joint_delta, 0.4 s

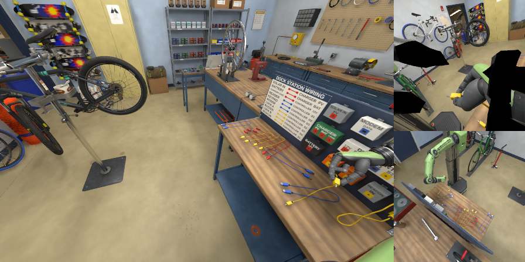R joints -51 105 45 107 110, 301 -520 292, -46 64 -62, 82 58 -2, 1, tips 16 36 124, 16 59 125, 6 45 62, -10 43 56. Torso joints 815. Base. Head -8 39. Camera 134 -13 701, 76 -11 -63, -15 -99 0

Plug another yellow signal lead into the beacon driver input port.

R499500501498498499t502518493i503482492m500500500r500499501 T506 B500500500
